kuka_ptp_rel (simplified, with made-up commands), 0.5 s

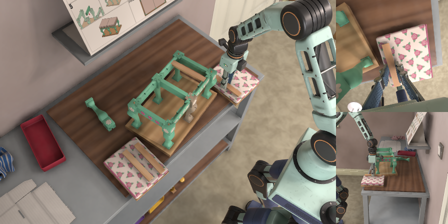R joints 19 39 -10 108 12 34 -27, 450 -215 849, 0 0 -100, -18 -98 0, 22. Torso joints 369. Base. Camera 200 617 1966, 28 -44 -85, -82 -57 2

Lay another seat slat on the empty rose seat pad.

PTP_REL {A1 0.08, A2 0.36, A3 0.12, A4 -0.04, A5 0.06, A6 -0.32, A7 -0.03}
GRIP(0.0)
